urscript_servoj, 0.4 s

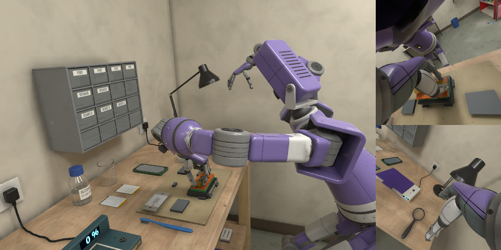R joints 64 126 -1 99 125 -78 6, 377 -424 312, 0 0 -100, 100 0 0, 96, tips 15 -12 123, 21 106 124, 4 106 125, -13 107 122. L joints 140 41 -105 79 133 -110 -124, 476 212 63, -1 -1 -100, 97 26 -1, 9, tips 30 -35 123, 25 -64 126, 4 -54 123, -11 -42 56. Torso joints 315. Base. Camera 248 986 497, 30 -92 -26, -96 -29 -8
servoj([1.1246, 2.1935, -0.0176, 1.7196, 2.1740, -1.3602, 0.1130]) # right
rq_move(0) # right
set_thumb([0.015, -0.012, 0.123]) # right
set_index([0.021, 0.106, 0.124]) # right
set_middle([0.004, 0.106, 0.125]) # right
set_ring([-0.013, 0.107, 0.122]) # right
servoj([2.4363, 0.7077, -1.8334, 1.3754, 2.3237, -1.9261, -2.1607]) # left
rq_move(231) # left
set_thumb([0.030, -0.035, 0.123]) # left
set_index([0.025, -0.064, 0.126]) # left
set_middle([0.004, -0.054, 0.123]) # left
set_ring([-0.011, -0.042, 0.056]) # left
set_torso([0.315])
set_base([0.000, 0.000, 0.0000])

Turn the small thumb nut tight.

servoj([1.1278, 2.1925, -0.0207, 1.7253, 2.1720, -1.3583, 0.1159]) # right
servoj([2.4534, 0.8013, -1.8489, 1.4199, 2.3908, -1.7770, -1.9033]) # left
rq_move(218) # left
set_thumb([0.030, -0.033, 0.122]) # left
set_index([0.026, -0.067, 0.126]) # left
set_middle([0.004, -0.058, 0.123]) # left
set_ring([-0.010, -0.041, 0.056]) # left
set_torso([0.316])
set_base([0.000, 0.000, 0.0001])
